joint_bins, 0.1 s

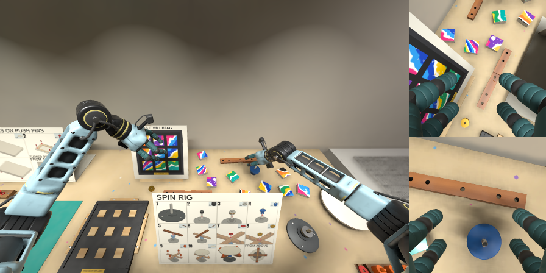R joints 42 52 -58 90 -127 54 -70, 586 -270 106, 48 14 -87, 26 -96 0, 72, tips 19 -44 131, 19 44 131, -19 44 131, -19 -44 131. L joints 36 45 -20 116 -103 95 -109, 476 174 315, 24 -47 -85, -90 -44 0, 43, tips 19 29 131, 19 -29 131, -19 -29 131, -19 30 131. Torso joints 793. Base. Head 0 43. Camera 137 -1 698, 73 0 -68, 0 -100 0

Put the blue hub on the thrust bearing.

128 128 128 127 128 128 128 163 128 128 128 128 128 128 128 128 128 128 128 128 125 125 119 125 121 125 119 99 128 128 128 128 128 128 128 128 128 128 128 128 128 128 128 128 128 128
